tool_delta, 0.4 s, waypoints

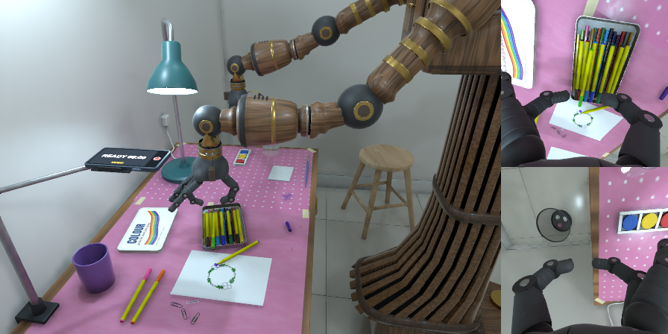R -64 538 1353, 0 100 0, -19 0 -98, 25, tips 0 -24 129, 23 102 129, 0 18 131, -23 102 129. L -124 534 778, -7 100 -1, 98 7 18, 43, tips 0 32 129, 23 -102 129, 0 -28 130, -23 -102 129. Camera 625, -2 48 88, 100 4 0

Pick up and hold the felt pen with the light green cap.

R500500500500500500493t500504499i500499501m500498499r500499501 L511499508501501512499t500499500i500499500m500499501r500499500
